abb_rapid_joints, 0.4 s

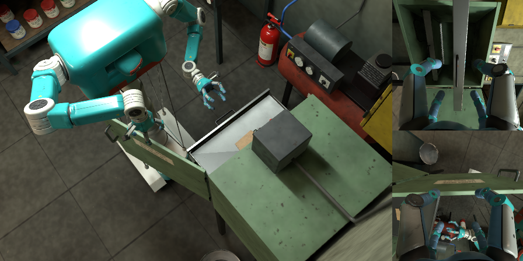R joints 115 46 -90 91 120 -86 -89, 447 -110 254, 0 0 -100, -89 45 0, 86, tips 0 -50 123, 49 0 123, 0 50 123, -49 0 123. L joints -11 36 -39 123 -70 -46 -44, 405 252 4, 100 0 0, 0 72 69, 80, tips 0 47 123, 46 0 123, 0 -47 123, -46 0 123. Torso joints 637. Camera 1061 -229 1479, -37 19 -91, 61 79 -8
T_ROB_R: MoveAbsJ [115.0,46.4,-89.9,90.5,119.8,-86.0,-89.0], vmax, fine, tool0;
T_ROB_R: g_MoveTo 86.2;
T_ROB_R: Set_thumb [0.0,-49.6,123.0];
T_ROB_R: Set_index [49.3,0.0,122.9];
T_ROB_R: Set_middle [0.0,50.0,122.9];
T_ROB_R: Set_ring [-49.3,0.0,122.9];
T_ROB_L: MoveAbsJ [-10.8,35.6,-39.3,122.8,-70.3,-45.5,-44.4], vmax, fine, tool0;
T_ROB_L: g_MoveTo 80.2;
T_ROB_L: Set_thumb [0.0,46.9,122.7];
T_ROB_L: Set_index [46.4,0.0,122.8];
T_ROB_L: Set_middle [0.0,-46.8,123.2];
T_ROB_L: Set_ring [-46.1,0.0,122.9];
Set_torso [636.7];

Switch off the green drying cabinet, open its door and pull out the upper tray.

T_ROB_R: MoveAbsJ [115.0,46.4,-89.9,90.6,119.7,-85.9,-89.0], vmax, fine, tool0;
T_ROB_R: g_MoveTo 85.6;
T_ROB_R: Set_thumb [0.0,-49.3,123.3];
T_ROB_R: Set_index [50.5,0.0,123.0];
T_ROB_R: Set_middle [0.0,50.5,123.0];
T_ROB_R: Set_ring [-50.5,0.0,123.0];
T_ROB_L: MoveAbsJ [-11.1,35.7,-39.2,122.9,-70.6,-45.4,-44.1], vmax, fine, tool0;
T_ROB_L: g_MoveTo 80.5;
T_ROB_L: Set_thumb [0.0,47.1,122.7];
T_ROB_L: Set_index [47.2,0.0,122.7];
T_ROB_L: Set_middle [0.0,-46.7,122.6];
T_ROB_L: Set_ring [-47.3,0.0,122.7];
